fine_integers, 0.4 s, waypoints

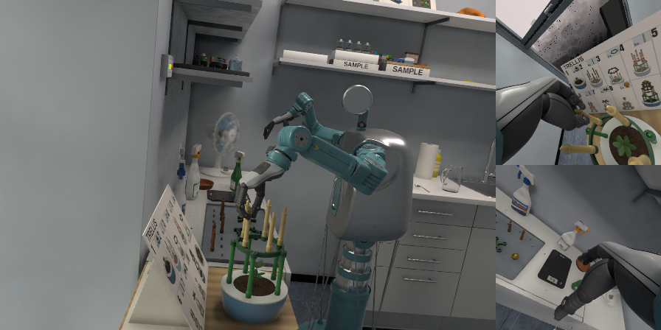R 411 -290 347, 0 0 -100, 100 0 0, 96, tips 15 -12 123, 21 106 124, 4 106 125. L 461 727 281, 0 -1 -100, -74 -67 1, 11, tips 16 -33 125, 22 -61 125, 4 -58 123. Base. Camera 420 1710 607, 6 -98 -20, -99 -8 12
41062,-29041,34702,22212,22216,2,9600,1504,-1202,12308,2121,10563,12425,404,10632,12533,46050,72709,28077,28603,-12743,65,1101,1551,-3334,12522,2196,-6089,12489,393,-5781,12328,0,0,0

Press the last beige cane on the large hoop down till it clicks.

41061,-29040,34701,22212,22217,2,9600,1500,-1198,12309,2123,10560,12426,403,10630,12534,46095,72770,29745,28998,-12927,297,1771,1551,-3034,12422,2096,-6289,12490,391,-6226,12553,3,-11,0
